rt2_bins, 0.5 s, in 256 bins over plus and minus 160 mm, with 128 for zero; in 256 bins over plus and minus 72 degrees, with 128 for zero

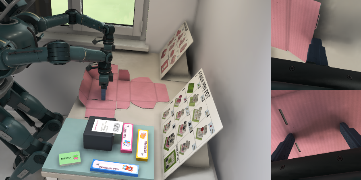R 505 -70 795, 0 0 -100, -1 100 0, 100. L 503 257 818, 1 -18 -98, -1 98 -18, 0. Base. Camera 586 -1276 1534, 6 86 -51, 100 -3 8

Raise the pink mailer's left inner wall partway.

0 128 128 128 128 128 128 22 128 123 134 117 128 128 254 128 128 128
